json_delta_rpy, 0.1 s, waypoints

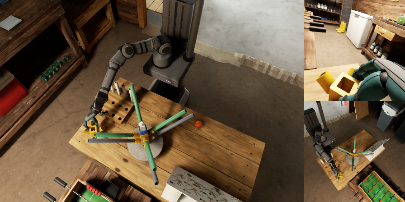R 718 -141 809, 34 32 -88, 68 -74 0, 39, tips 14 14 106, 17 66 106, 3 65 106. Base. Camera 921 433 1918, -42 -27 -87, -49 87 -3

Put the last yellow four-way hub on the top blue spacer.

{"arm": {"position": {"x": -8.4, "y": 13.4, "z": 22.3}, "rotation": {"roll": -0.3, "pitch": 0.0, "yaw": 0.0}, "grip": 0.31, "thumb": {"thumb_x": 0.6, "thumb_y": 15.6, "thumb_z": -2.8}, "index": {"index_x": -0.2, "index_y": -7.6, "index_z": -0.8}, "middle": {"middle_x": 0.4, "middle_y": -6.2, "middle_z": -1.7}}, "base": {"forward": 0.1, "left": -0.9, "turn_left": 0.0}}
